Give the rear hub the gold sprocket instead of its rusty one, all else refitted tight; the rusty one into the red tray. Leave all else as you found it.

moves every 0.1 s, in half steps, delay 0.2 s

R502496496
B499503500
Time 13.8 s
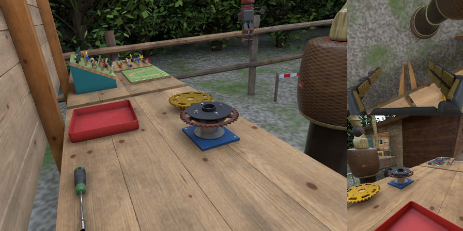C524 R602551593500600499489499401132e646404538

B496512500
R504496497 B491524500
B487536501
B484545501
B482550501
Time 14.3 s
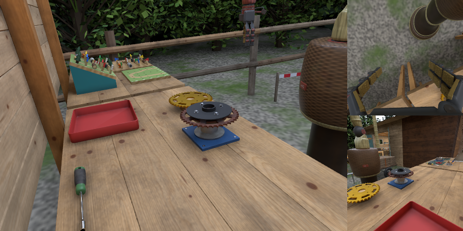C524 R604551585500600499489499401132e648404528

R501498498 B481552501
B481551501
B483547501
B486538501
B490528501
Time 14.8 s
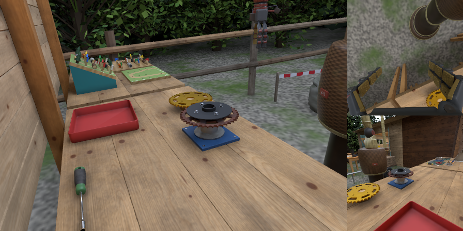C524 R610551558500600499490499401132e654404503

B494515500
hold
hold
hold
hold
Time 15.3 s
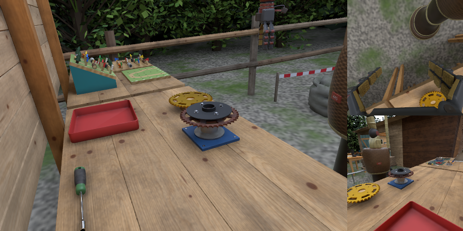C524 R612551550500600499490499401132e656405496

hold
hold
hold
hold
R499498497500500500460
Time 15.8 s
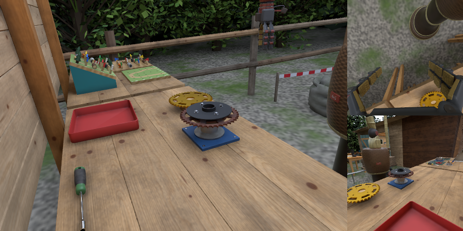C524 R612551550500600499490499401132e657404495

R489498481500500500460
R476498462500500500460
R461500443
R449502431
R441504420499502502460
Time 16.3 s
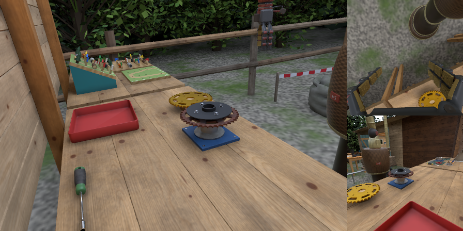C524 R608552545501600499490499401127e654404493

R435504413499502502460
R433504410499502502460
R431504409499500502460
R431504409499500502460
R431502409499500502460
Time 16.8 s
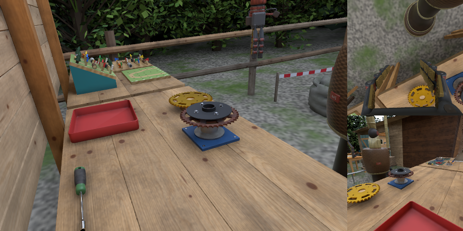C524 R591554524501600500488500401083e646404484

R431502409499500502460
R431504409499502502460
R431506409497502501464
R431504409
R431504409
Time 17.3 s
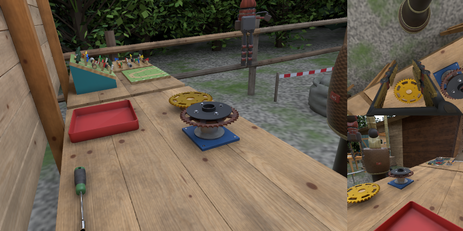C524 R574555502501600500487500401037e637407475

R431504409
R431504409498502504500
R430504411
R432504411
R432504411
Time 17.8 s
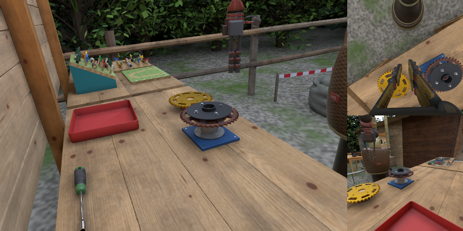C524 R556557479501600500487500401019e627411465

R430504411
R432504411497502501500
R434504415
R439502419
R445502429499500502500
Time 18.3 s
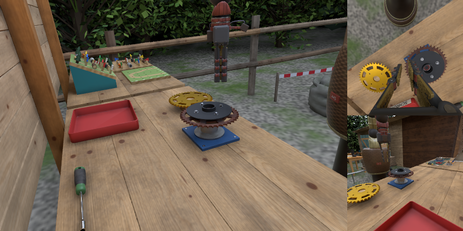C524 R540559459501600500486500401019e618417457

R452500439499502502500
R460500450
R468500456
R474500467
R481500475
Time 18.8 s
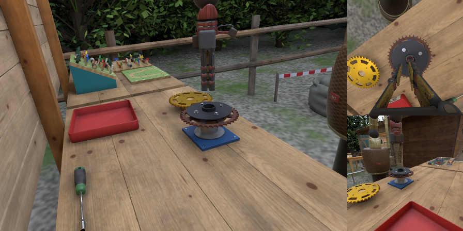C524 R526560441501600500485500401019e609425447

R491498487
hold
hold
hold
hold
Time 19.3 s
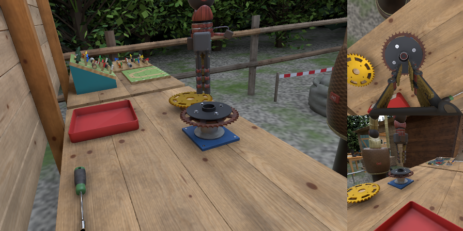C524 R523561438500600499485499401019e607427445

hold
hold
R505494504
hold
hold
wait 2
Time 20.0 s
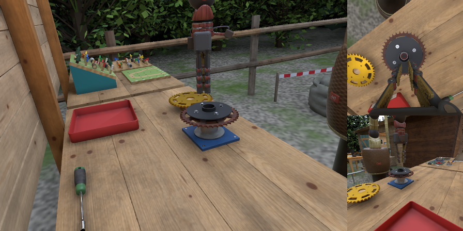C524 R523560438500600499485499401019e607427445

hold
hold
R504496502
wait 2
R503500508500542500500
R504506515500582500500
R506508520500606500500
R506508520500606500500
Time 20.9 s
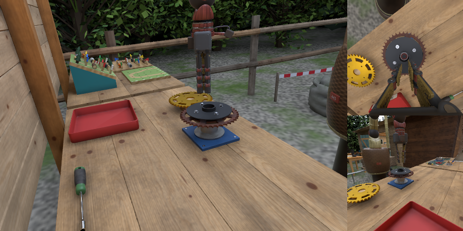C524 R523561439500600499468500405019e607427446

R504508520500606500500
R504508520497606501500
R504508520499608502500
R504506520500608500500
R504508520500608500500
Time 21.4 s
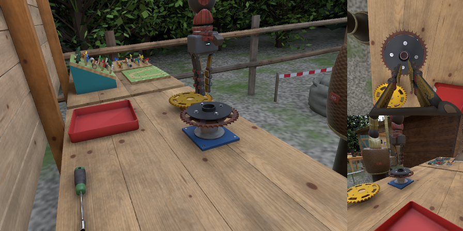C524 R524564443500600499405500468019e606428448

R504508520500606500500
R504508520500606500500
R504508520500606500500
R504512520499606502500
R505514518499600502500
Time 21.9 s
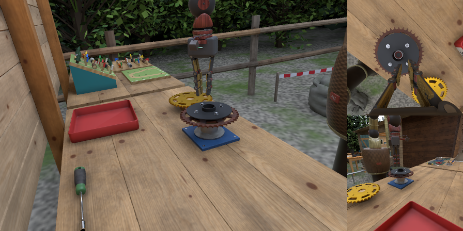C524 R524567448501600500417501556019e605430450

R505516513500570500500
R503516508500534500500
R502510505500510500500
hold
hold
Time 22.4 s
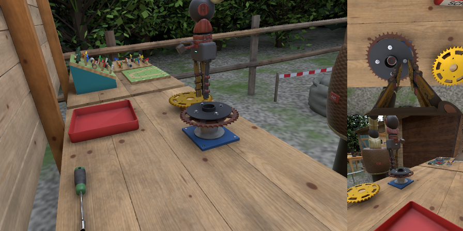C524 R524571451500600499464501593019e604432452

hold
hold
hold
hold
hold
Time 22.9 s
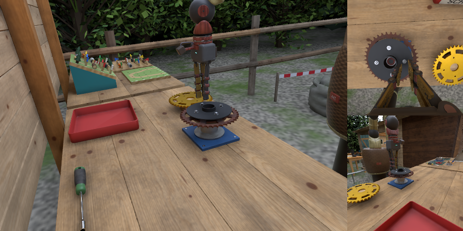C524 R524571451500600499464501593019e604432452

R499502497
R494506495
R494512495
R495512497
R500514500
R502512501
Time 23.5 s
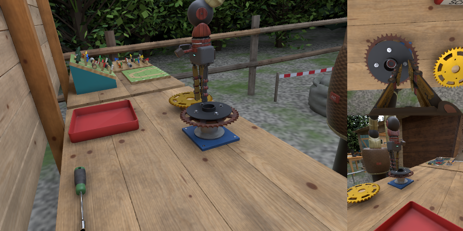C524 R523574450500600500464501593020e603434451

hold
hold
hold
hold
R504500502
R501502503
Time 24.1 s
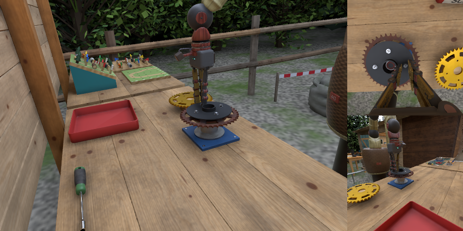C524 R523576450500600499464501593019e601436451

R501502503
hold
R504498502
hold
hold
R504498502
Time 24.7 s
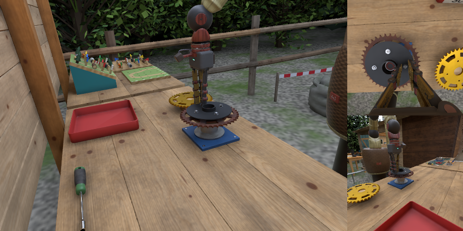C524 R523577450500600499464501593019e601436451

R504502502
hold
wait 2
R502500501
R502502501
hold
